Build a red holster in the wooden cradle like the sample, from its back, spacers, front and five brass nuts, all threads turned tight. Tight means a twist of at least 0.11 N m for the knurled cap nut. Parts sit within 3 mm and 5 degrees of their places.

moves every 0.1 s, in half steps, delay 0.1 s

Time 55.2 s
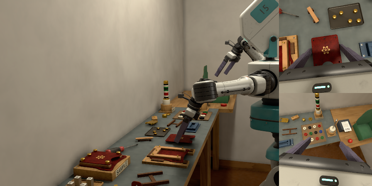C510 R636558750457582538566500575128e717553745 L546625619460591514533500594128e562551536

hold
L500500500500500500480
hold
hold
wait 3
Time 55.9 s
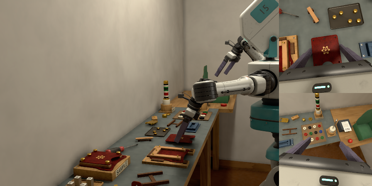C510 R636558750457582538566500575128e717553745 L546625619460591514533500594123e562551536

L500486500
L499460499
L490448488
L472456468
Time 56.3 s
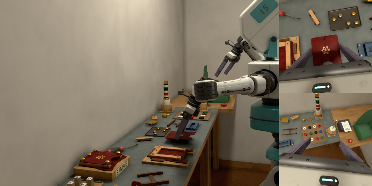C510 R636558750457582538566500575128e717553745 L545619619460591514533500594123e562550536

L460470446
L457484432
L459494421
L464498412499500501500
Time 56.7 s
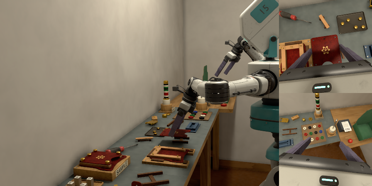C510 R636558750457582538566500575128e717553745 L537613606461591514533499594123e570550524

L473500409
L476500412
L477500419e568514457
L480500424
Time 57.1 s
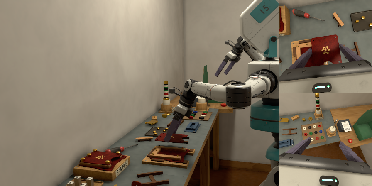C510 R636558750457582538566500575128e717553745 L531613586460591514534500594123e586552509

L482500431
L485502437
L485502445
L486506451
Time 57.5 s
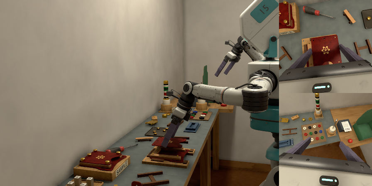C510 R636558750457582538566500575128e717553745 L527614571460591514534500594123e598554503

L489512462
L494520478
L497520492
L500510497500502500500
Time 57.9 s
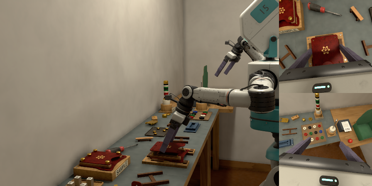C510 R636558750457582538566500575128e717553745 L525617564461591514534500594123e603554501

hold
hold
hold
L500502503
L500504503
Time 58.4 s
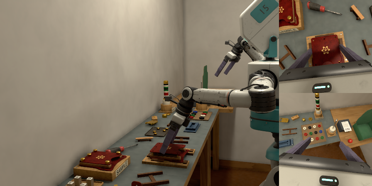C510 R636558750457582538566500575128e717553745 L525618564461591515534500594123e603554500

L500508503
L500508500
L500508500
L500508500e499506501
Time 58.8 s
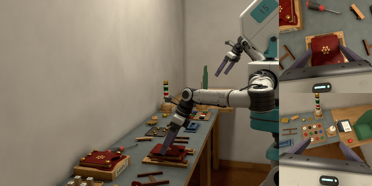C510 R636558750457582538566500575128e717553745 L525619565461591514534500594123e603554501

L500508500e499506501
L500506500e499502501
L500504500
hold
